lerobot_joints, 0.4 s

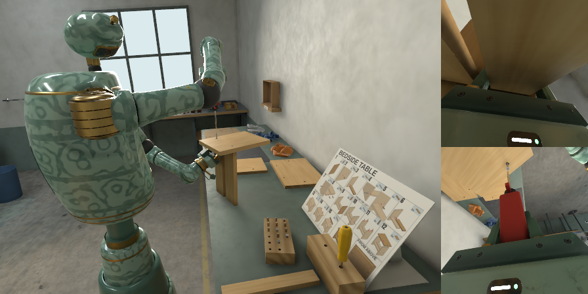R joints 92 -11 -55 65 111 -111 32, 473 172 1313, 13 48 -87, -97 25 0, 42. L joints 21 23 -63 86 -72 -88 142, 495 149 1069, 87 13 48, -15 99 0, 76. Torso joints 461. Base. Camera 116 -896 1443, 31 89 -32, 93 -35 -7
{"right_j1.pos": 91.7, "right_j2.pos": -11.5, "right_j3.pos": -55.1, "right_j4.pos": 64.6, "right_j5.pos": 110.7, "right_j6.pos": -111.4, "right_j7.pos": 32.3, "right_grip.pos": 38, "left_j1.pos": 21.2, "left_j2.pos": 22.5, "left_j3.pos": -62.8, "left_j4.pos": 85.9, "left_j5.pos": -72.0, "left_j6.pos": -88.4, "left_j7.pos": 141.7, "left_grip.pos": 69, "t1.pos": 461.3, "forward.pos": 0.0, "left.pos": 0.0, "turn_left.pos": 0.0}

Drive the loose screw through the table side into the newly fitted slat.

{"right_j1.pos": 90.0, "right_j2.pos": -10.4, "right_j3.pos": -55.8, "right_j4.pos": 67.3, "right_j5.pos": 109.8, "right_j6.pos": -110.7, "right_j7.pos": 33.0, "right_grip.pos": 29, "left_j1.pos": 21.1, "left_j2.pos": 22.4, "left_j3.pos": -62.7, "left_j4.pos": 85.9, "left_j5.pos": -72.1, "left_j6.pos": -88.6, "left_j7.pos": 142.2, "left_grip.pos": 60, "t1.pos": 461.3, "forward.pos": 0.1, "left.pos": 0.1, "turn_left.pos": 0.0}
